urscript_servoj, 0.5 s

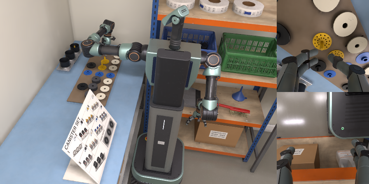R joints -42 5 106 4 -63 -89, 149 -260 527, 1 0 -100, 0 100 0, 126, tips 0 -75 146, 12 74 147, -12 74 147. L joints 3 83 105 79 -105 62, 378 536 943, -15 14 -98, -67 -74 0, 22, tips 0 20 146, 12 -19 146, -12 -19 146. Torso joints 636. Base. Camera -1305 20 2070, 75 10 -66, 17 -99 3
servoj([-0.7343, 0.0882, 1.8443, 0.0765, -1.1032, -1.5452]) # right
rq_move(0) # right
set_thumb([0.000, -0.075, 0.146]) # right
set_index([0.012, 0.074, 0.147]) # right
set_middle([-0.012, 0.074, 0.147]) # right
servoj([0.0530, 1.4536, 1.8397, 1.3709, -1.8399, 1.0869]) # left
rq_move(211) # left
set_thumb([0.000, 0.020, 0.146]) # left
set_index([0.012, -0.019, 0.146]) # left
set_middle([-0.012, -0.019, 0.146]) # left
set_torso([0.636])
set_base([0.000, 0.000, 0.0000])

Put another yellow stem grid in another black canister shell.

servoj([0.0222, 1.3703, 1.8284, 1.2797, -1.8281, 1.0723]) # left
rq_move(244) # left
set_thumb([0.000, 0.011, 0.146]) # left
set_index([0.012, -0.011, 0.147]) # left
set_middle([-0.012, -0.011, 0.146]) # left
set_base([0.000, 0.000, -0.0001])
